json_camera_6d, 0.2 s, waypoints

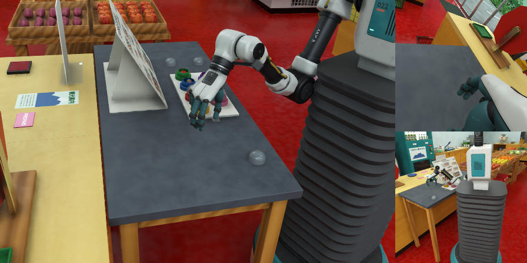R 28 -33 1080, -5 84 54, -64 39 -66, 62, tips 15 8 124, 24 85 126, 6 85 126, -10 40 66, -21 39 59. Base. Camera 1463, 5 -84 -55
{"arm": {"position": [0.028, -0.033, 1.080], "rotation": [0.767, 0.383, -0.516, -0.640, 0.387, -0.664], "gripper": 0.062, "thumb": [0.015, 0.008, 0.124], "index": [0.024, 0.085, 0.126], "middle": [0.006, 0.085, 0.126], "ring": [-0.010, 0.040, 0.066], "little": [-0.021, 0.039, 0.059]}, "base": [0.000, 0.000, 0.000]}

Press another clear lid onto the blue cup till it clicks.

{"arm": {"position": [0.028, -0.033, 1.080], "rotation": [0.767, 0.382, -0.516, -0.640, 0.388, -0.664], "gripper": 0.062, "thumb": [0.015, 0.008, 0.124], "index": [0.024, 0.085, 0.126], "middle": [0.006, 0.085, 0.126], "ring": [-0.010, 0.040, 0.066], "little": [-0.021, 0.039, 0.059]}, "base": [-0.033, -0.022, 0.115]}
